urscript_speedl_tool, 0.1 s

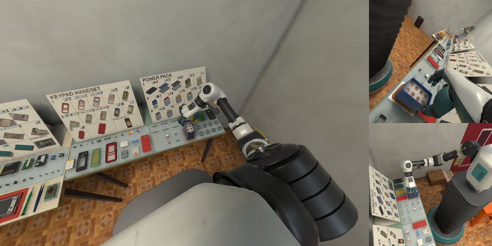R 21 589 424, -9 99 5, -91 -6 -40, 56, tips 15 11 124, 24 82 126, 6 83 126, -10 40 66, -22 39 60. Base. Head -29 54. Camera 1507, 0 82 58, 100 0 0

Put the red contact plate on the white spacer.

speedl(in_tool([0.003, -0.005, -0.002, -0.02, -0.01, 0.00]), a=5)
rq_move(105)
set_thumb([0.000, 0.000, 0.000])
set_index([0.000, 0.000, 0.000])
set_middle([0.000, 0.000, 0.000])
set_ring([0.000, 0.000, 0.000])
set_little([0.000, 0.000, 0.000])
set_base([-0.032, -0.162, 0.37])
set_head([0.00, 0.00])
